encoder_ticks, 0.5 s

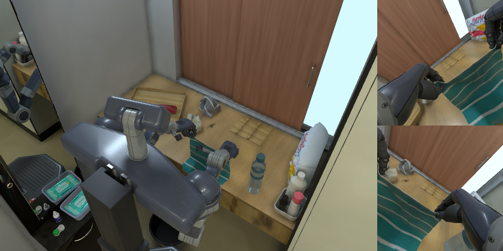R joints -62 11 45 111 -12 -63 10, 507 -57 979, 31 13 -94, 95 7 32, 0, tips 12 41 126, 21 49 125, 4 53 128, -13 46 122, -28 49 109. L joints 28 7 -29 114 17 -66 -7, 505 146 981, 28 -16 -94, -93 19 -31, 0, tips 15 -47 122, 22 -57 126, 4 -55 124, -13 -50 122, -27 -52 109. Torso joints 653. Base. Camera -410 -548 2235, 55 43 -72, 60 -80 -1
1343,2178,2558,3309,1914,1333,2163,0,12,41,126,21,49,125,4,53,128,-13,46,122,-28,49,109,2369,2130,1719,3342,2245,1298,1967,0,15,-47,122,22,-57,126,4,-55,124,-13,-50,122,-27,-52,109,653,0,0,2048

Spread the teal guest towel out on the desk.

1285,2039,2530,3351,1889,1389,2311,0,16,60,120,20,41,122,4,43,123,-13,46,122,-28,49,109,2389,2007,1736,3384,2252,1363,1876,0,18,-64,113,20,-42,120,5,-50,122,-13,-50,122,-27,-52,109,653,0,0,2048
